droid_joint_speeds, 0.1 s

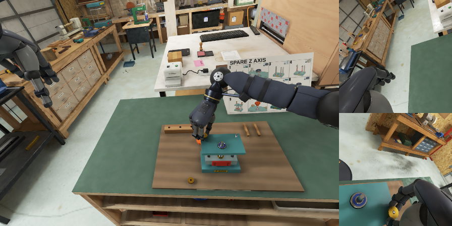R joints 44 30 -44 75 84 -87 -77, 526 -152 167, 0 -1 -100, -26 97 -1, 18, tips 15 30 124, 23 63 125, 6 63 125, -10 40 63, -21 40 56. L joints 85 45 -56 102 62 -97 46, 584 221 497, 0 0 -100, -100 0 0, 96, tips 15 12 123, 21 -106 124, 4 -106 125, -13 -107 122, -28 -104 102. Torso joints 906. Base. Camera 188 97 646, 72 -26 -64, -44 -89 -13

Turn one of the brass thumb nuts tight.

[-0.57, 0.38, 0.19, 1.01, -0.93, 1.05, 2.38, 0.97, 0.009, 0.010, -0.001, -0.001, -0.009, 0.000, 0.000, 0.000, 0.000, 0.000, 0.000, 0.000, 0.000, 0.000, 0.000, 0.00, 0.00, 0.00, -0.01, 0.00, 0.00, 0.00, 0.00, 0.000, 0.000, 0.000, 0.000, 0.000, 0.000, 0.000, 0.000, 0.000, 0.000, 0.000, 0.000, 0.000, 0.000, 0.000, 0.000, 0.000, 0.000, 0.00]
